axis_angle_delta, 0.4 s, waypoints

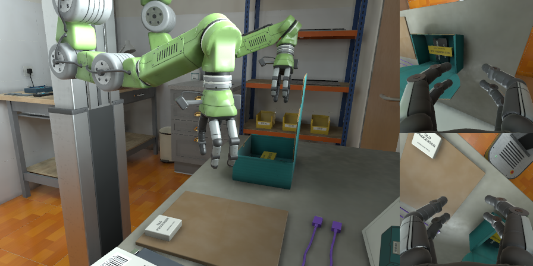R 486 -257 969, 1 0 -100, -62 79 0, 68, tips 18 -42 147, 18 42 147, -18 42 147, -18 -42 147. L 560 209 1047, 1 -37 -93, -2 93 -37, 55, tips 18 36 146, 18 -35 146, -18 -35 146, -18 35 146. Base. Camera 682 -833 1189, -37 89 -27, 92 38 1

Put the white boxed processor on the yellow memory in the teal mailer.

right position: -4.7 -12.7 -2.4; rotation: 0.00 0.01 -1.00 25.7; gripper: 7.0; thumb: 0.0 -0.1 0.0; index: 0.0 0.2 0.0; middle: 0.0 0.2 0.0; ring: 0.0 -0.2 0.0
left position: 0.0 0.0 0.0; gripper: 5.5; thumb: 0.0 0.0 0.0; index: 0.0 0.0 0.0; middle: 0.0 0.0 0.0; ring: 0.0 0.0 0.0
base: 0.0 0.0 0.0
